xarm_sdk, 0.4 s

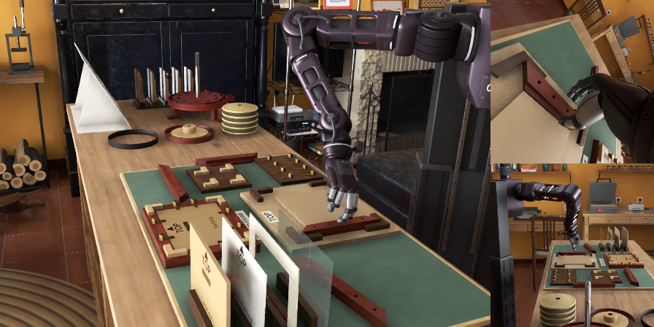R 278 -351 68, 7 -22 -97, 86 51 -5, 37, tips 12 14 105, 20 64 105, 6 64 106, -8 34 55, -18 33 50. Base. Camera 1336 -368 568, -92 -17 -35, -18 98 2
arm.set_servo_cartesian([278.4, -350.9, 67.6, -177.0, 13.3, 121.3])
arm.set_gripper_position(392)
arm.move_thumb(12.5, 14.1, 104.8)
arm.move_index(19.8, 64.0, 105.3)
arm.move_middle(5.6, 63.8, 105.5)
arm.move_ring(-8.3, 33.9, 54.9)
arm.move_little(-17.9, 33.0, 49.7)
base.move(0.0, 0.0, 0.0)

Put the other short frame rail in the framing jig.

arm.set_servo_cartesian([244.7, -431.1, 78.7, -186.7, 1.3, 119.5])
arm.set_gripper_position(390)
arm.move_thumb(12.5, 13.7, 104.8)
arm.move_index(19.9, 64.7, 105.3)
arm.move_middle(5.5, 63.7, 105.5)
arm.move_ring(-8.3, 33.9, 54.6)
arm.move_little(-17.4, 33.2, 49.2)
base.move(-0.2, 0.1, 0.0)
